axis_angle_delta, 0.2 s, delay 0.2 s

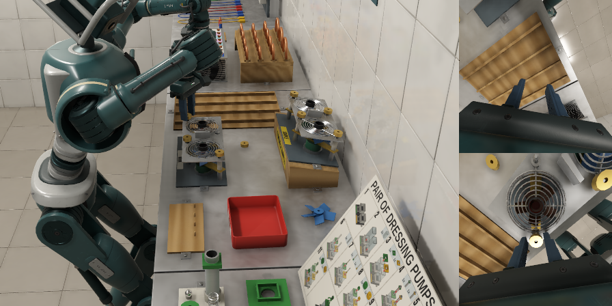R 291 130 101, 2 -2 -100, -58 -81 1, 32. L 347 351 177, -1 0 -100, -66 75 1, 42. Base. Camera 223 -1543 942, 10 86 -51, 99 -12 0

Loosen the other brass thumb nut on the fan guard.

right position: 0.1 -0.1 0.0; rotation: 0.02 0.00 -1.00 16.2; gripper: 0.0
left position: 0.0 0.0 0.0
